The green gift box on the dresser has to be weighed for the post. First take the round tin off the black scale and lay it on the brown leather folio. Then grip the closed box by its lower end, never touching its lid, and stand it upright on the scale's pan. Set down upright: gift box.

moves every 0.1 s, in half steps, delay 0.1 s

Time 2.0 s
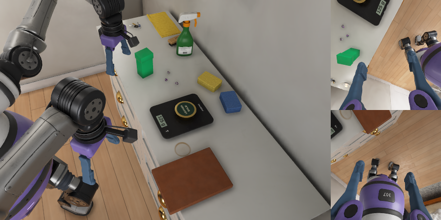C550 R462638324500600500464500407100e415598261 L460643420500600500464500407100e404596476

hold
L511510498498500496500
L531526496495498486500
L554546491491496478500
L573560489489494472500
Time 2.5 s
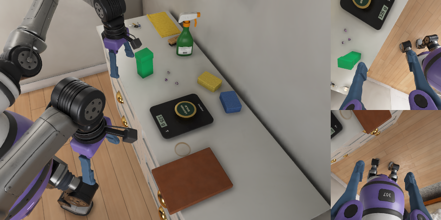C550 R462638324500600500464500407100e415598261 L464647419507600498465500406100e404598477

L584566488488492466500
L585568486488492466500
L585568486490494467500
L587566487490494467500
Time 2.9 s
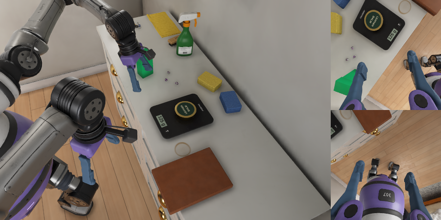C550 R462638324500600500464500407100e415598261 L485663416533594490470500405100e410607479

L588564489491492468500
L587564487493490470500
L582560487492492474500
L574552488494494478500
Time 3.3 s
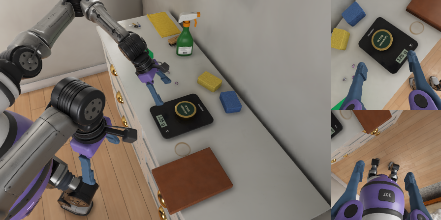C550 R462638324500600500464500407100e415598261 L503677414552584487476500403100e419621478

L559538491498494483500
L542526494498494489500
L527514498498496493500
L510506500
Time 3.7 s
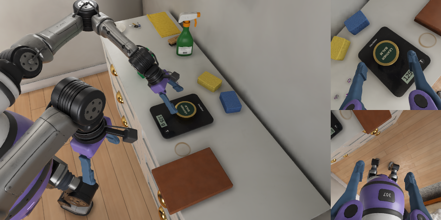C550 R462638324500600500464500407100e415598261 L513684412560579487479500402100e424632476

hold
hold
L512518497
L528536493501500498500
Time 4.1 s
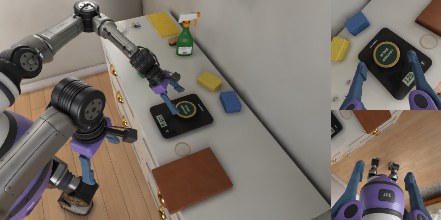C550 R462637324500600500464500407100e415598261 L514685412560579487479500402100e425634475

L535546494
L533544492
L525534494
L518522496
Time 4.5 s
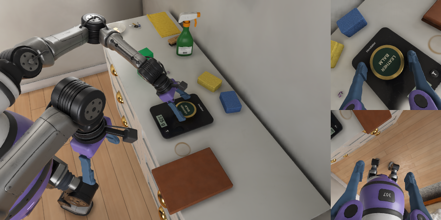C550 R462638324500600500464500407100e415598261 L521694411560579487479500402100e428643472

hold
hold
hold
L500500500500500500483
hold
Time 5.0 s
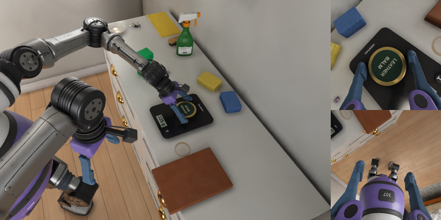C550 R462638324500600500464500407100e415598261 L522696411561579487479500402100e429646471

hold
hold
hold
hold
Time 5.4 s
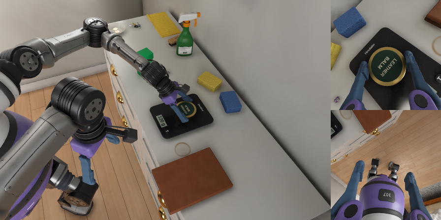C550 R462638324500600500464500407100e415598261 L522696411561579487479500402088e429646471

L500500500500500500493
L500500500500500500504
hold
hold
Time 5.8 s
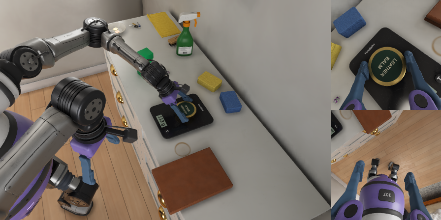C550 R462638324500600500464500407100e415598261 L522696411561579487479500402087e429646471

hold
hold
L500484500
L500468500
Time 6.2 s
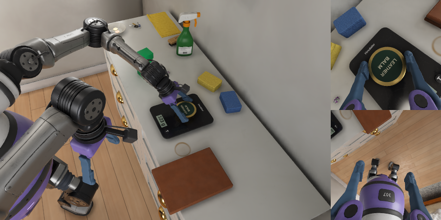C550 R462638324500600500464500407100e415598261 L522696411561579487479500402088e429646471

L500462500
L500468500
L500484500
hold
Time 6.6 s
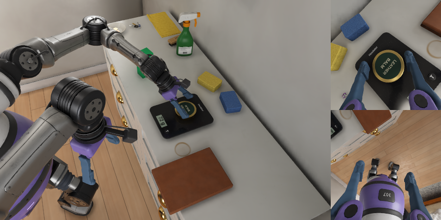C550 R462638324500600500464500407100e415598261 L522688411561578487479500402088e429644471

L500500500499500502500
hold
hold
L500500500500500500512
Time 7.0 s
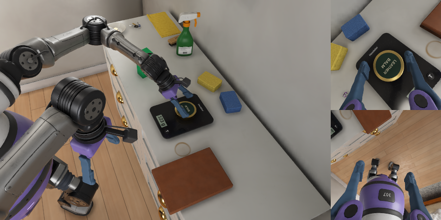C550 R462638324500600500464500407100e415598261 L522688411560579487479500402088e429644471

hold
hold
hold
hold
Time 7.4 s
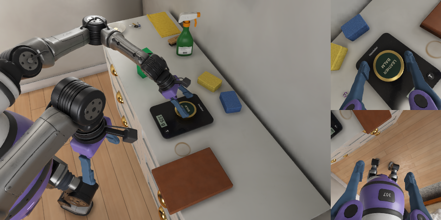C550 R462638324500600500464500407100e415598261 L522688411560579487479500402098e429644471

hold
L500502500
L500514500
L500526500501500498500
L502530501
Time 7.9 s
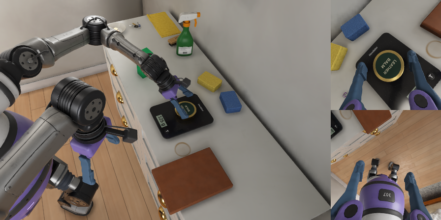C550 R462638324500600500464500407100e415598261 L522690410560579487479500402100e429645471

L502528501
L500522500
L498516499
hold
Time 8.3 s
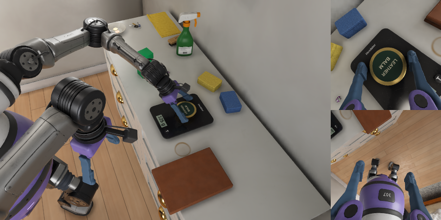C550 R462638324500600500464500407100e415598261 L522696411560579487479500402100e429647471

hold
L501500498500500500482
hold
hold
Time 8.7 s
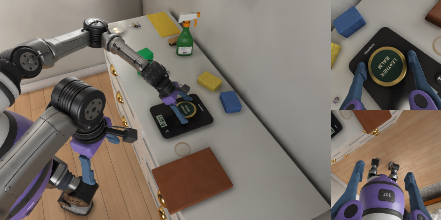C550 R462638324500600500464500407100e415598261 L523696410561579487479500402091e429647470

hold
hold
hold
L499484502499500502490
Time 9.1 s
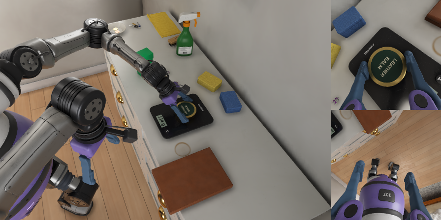C550 R462638324500600500464500407100e415598261 L523696410560579487479500402088e429647470

L499468502
L500462500
L500468500
L500480500
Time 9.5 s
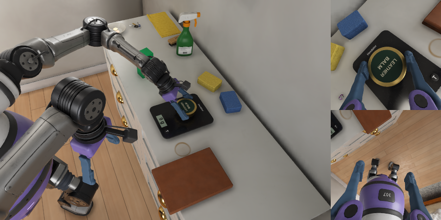C550 R462638324500600500464500407100e415598261 L522690410560579487479500402088e430645471

hold
hold
hold
L502498474500502500500
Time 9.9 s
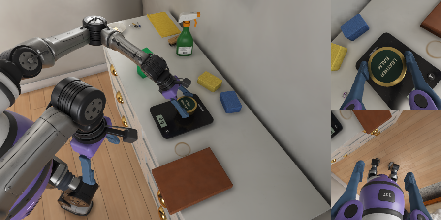C550 R462638324500600500464500407100e415598261 L522689411560579487479500402088e430644471

L502498447501504498500
L501498421501506498500
L500498403500510500500
L502498394500510500500
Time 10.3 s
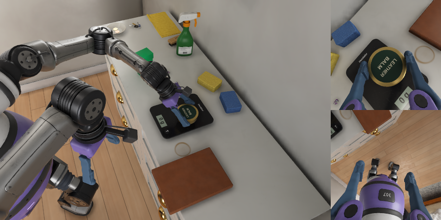C550 R462638325500600500464500407100e415598261 L523688394559579484474500403088e437655462

L503496392500510500500
L503496392500510500500
L500496393498510499500
L500496393498510499500e541520426
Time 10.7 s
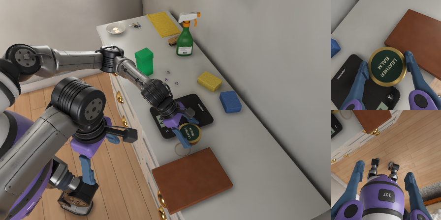C550 R462638324500600500464500407100e415598261 L524688374558579481468500405088e445663450

L502498394500512500500
L502500397500512500500
L501504401498510499500
L500520423498506499500
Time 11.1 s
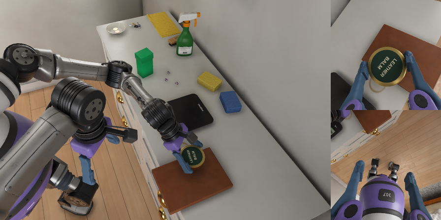C550 R462638324500600500464500407100e415598261 L525688350556579476460500408088e454667432

L498538449500504500500
L500536477
L500524493
L500512500
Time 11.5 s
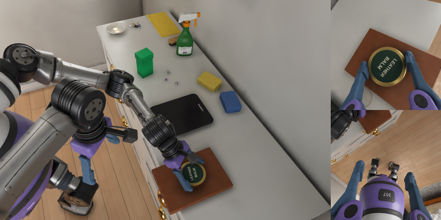C550 R462638324500600500464500407100e415598261 L525695341556579474458500409088e455671422

L500508500
hold
hold
L500502500500502500512
hold
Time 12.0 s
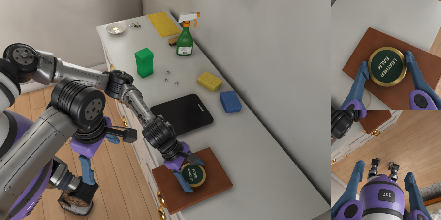C550 R462638324500600500464500407100e415598261 L525696340556579474458500409088e455671422

hold
hold
hold
hold
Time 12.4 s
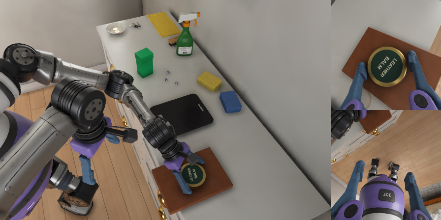C550 R462638324500600500464500407100e415599261 L525696340556579474457500410100e455671423

L491476506
L479452512500498500500
L468438526499494502500
L459438544500492503500
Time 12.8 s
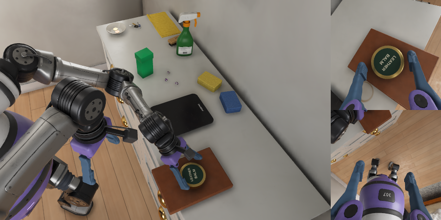C550 R462638324500600500464500407100e415598261 L522689342556579474458500409100e455670424

L456462569503486502500e488482556
L455492586502478504500e475488571
L455508594500476503500
L455510596502476504500
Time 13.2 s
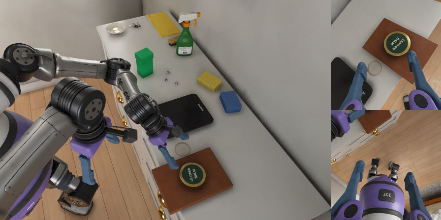C550 R462638324500600500464500407100e415598261 L512683358557580482470500405100e452666436

L454510598502474504500
L455512596501474506500
L454512595501476506500
L453510597502476504500
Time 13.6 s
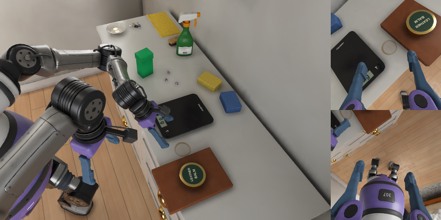C550 R462638324500600500464500407100e415598261 L500685382557582494490500400100e440661457

L454510595502474504500
L455510596499474504500
L454510598499476504500
L453508597501476506500
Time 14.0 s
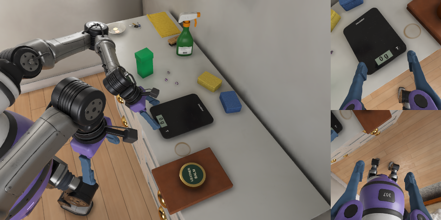C550 R462638324500600500464500407100e415598261 L491687400556583503507499400100e430650469

L453506592501476506500e449324532
L455506594500474503500e448326509
L455504596499474502500e443350492
L454502598500474503500
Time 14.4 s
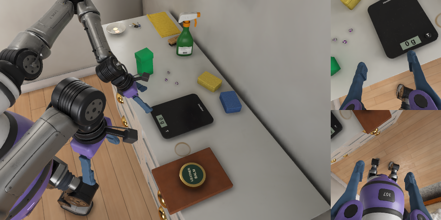C550 R462637324500600500464500407100e415598261 L479689424552584515528500404100e414605477

L454500598500474503500
L455498596502474501500
L454494595501474498500
L455490594501474498500
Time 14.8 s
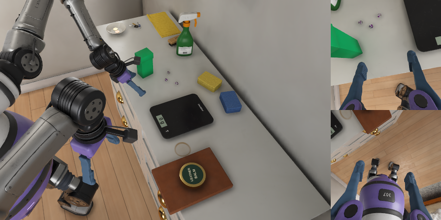C550 R462638324500600500464500407100e415599261 L469688445548584525546500411100e401587472

L461486583503476500500
L469484569504478498500
L477484550504484495500
L485486534502490497500
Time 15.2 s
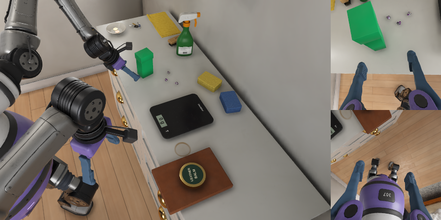C550 R462638324500600500464500407100e415598261 L462685459545583533559500419100e392581469

L492492517503494500500
L498498506
hold
hold
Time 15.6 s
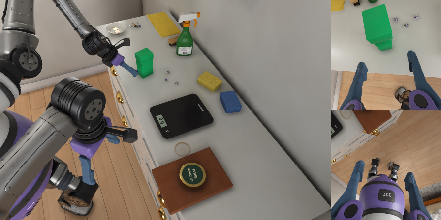C550 R462638324500600500464500407100e415598261 L460684462545582536562500421100e389579468

L514514511504500495500
L530528523507502488500
L546542532512502481500
L554550538516500479500
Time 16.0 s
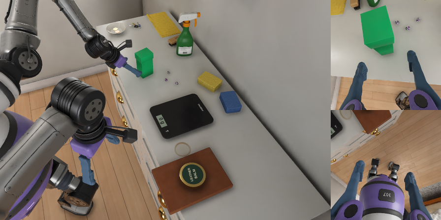C550 R462638324500600500464500407100e415598261 L465688466550578538561500421100e391584472

L551548536516500479500
L543538530513500482500
L530524520510500487500
L518516513506500492460
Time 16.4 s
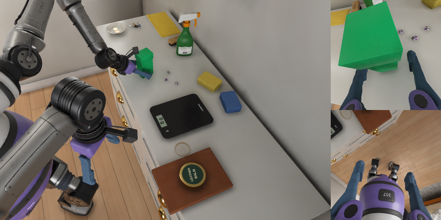C550 R462638324500600500464500407100e415598261 L476698474561565546561499421100e400601479

L510508507504500495460
L505504504503500500460
L502500501500500500460
L500500500
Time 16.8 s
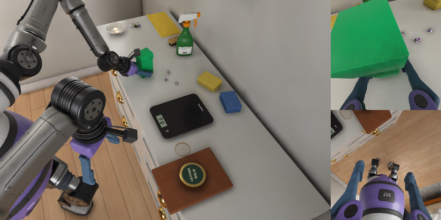C550 R462638324500600500464500407100e415598261 L477699475562563547561500421046e401603479

hold
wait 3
L500478500502498501500
L500458500
L500454500
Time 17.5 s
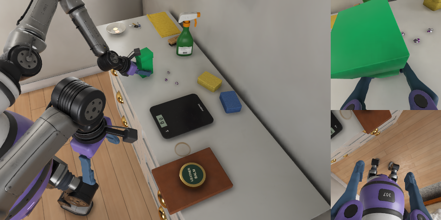C550 R462638325500600500464500407100e415598261 L477696475561563548562500421045e399600479

L500460500
L500476500
hold
hold
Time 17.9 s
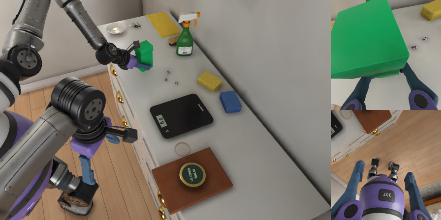C550 R462638324500600500464500407100e415598261 L477689475561563548562500421045e396597478

hold
L513500482500504500500
L527498460500508500500
L541498438500512500500
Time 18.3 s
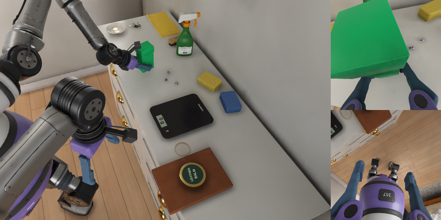C550 R462638324500600500464500407100e415598261 L480689470562563546559500419045e398599478

L551498426500514500500
L555498419500514500500
L557498418500516500500
L558498416498516499500
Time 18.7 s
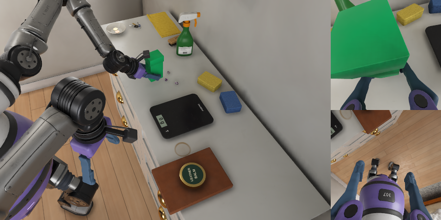C550 R462638324500600500464500407100e415598261 L492689453567563539550500413045e408610480

L558498416500516497500
L558496416501516498500
L557496418500516500500
L557498418500516500500
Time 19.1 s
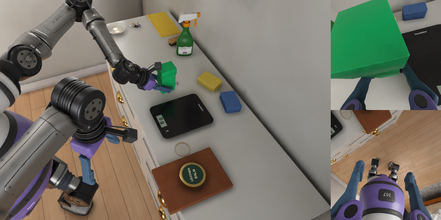C550 R462638324500600500464500407100e415598261 L505688435571563531539500408045e420626478

L557498418500516500500
L555500419500516500500
L550504423500516497500
L539518437500512497500
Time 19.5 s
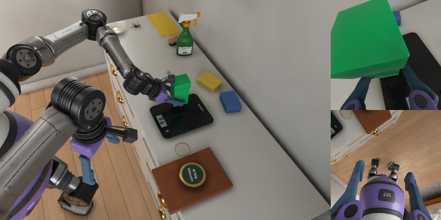C550 R462638324500600500464500407100e415598261 L517689417574563522528500404045e431642470

L528528459500508500500
L514528481500506500500
L503520492
L498512499
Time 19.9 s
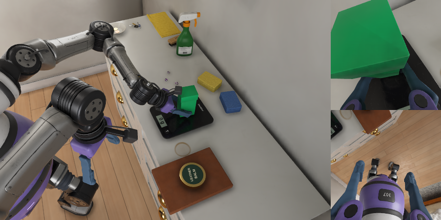C550 R462638324500600500464500407100e415598261 L521694411575563519524500403045e435648466

L500508500
hold
hold
L500502500500500500523
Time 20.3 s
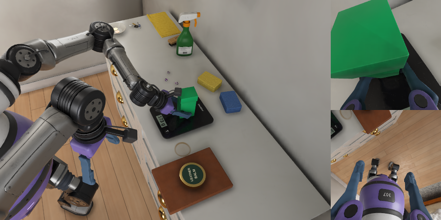C550 R462638324500600500464500407100e415598261 L521695411576563519524500403045e435648466

hold
hold
L500500500
L496498499500500500522
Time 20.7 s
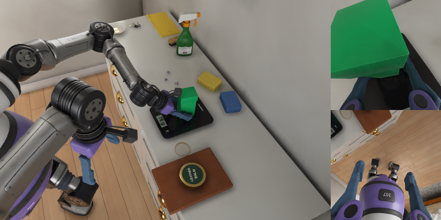C550 R462638324500600500464500407100e415599261 L521695411576563519524500403068e435648466

L482486497
L468468493
L448452489500498500500
L436438485
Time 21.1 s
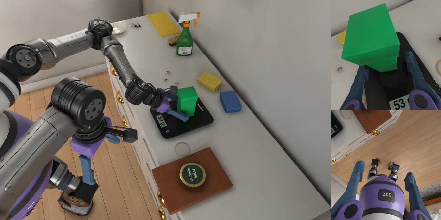C550 R462638324500600500464500407100e415598261 L514689410576563519524500403090e433645468

L438428486
L445422486
L454424488
L464430491
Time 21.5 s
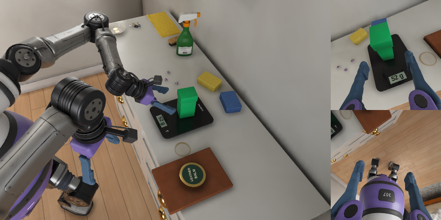C550 R462638324500600500464500407100e415598261 L502673406576563519525500403090e431640471

L476444495
L484460498
L491478498
hold
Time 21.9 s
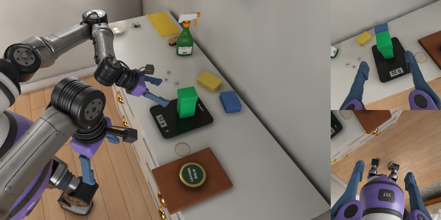C550 R462638324500600500464500407100e415598261 L498664406575563519525500403090e432638471

hold
hold
hold
hold
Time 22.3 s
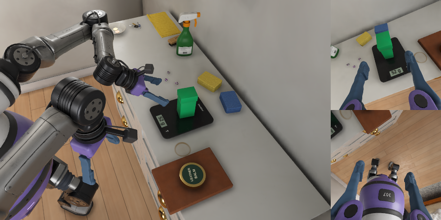C550 R462638324500600500464500407100e415598261 L498663406575563519525500403090e432638471

hold
hold
hold
hold
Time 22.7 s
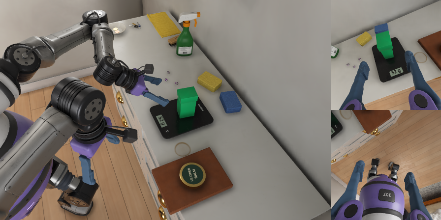C550 R462638324500600500464500407100e415598261 L498663406575563519525500403090e432638471

done
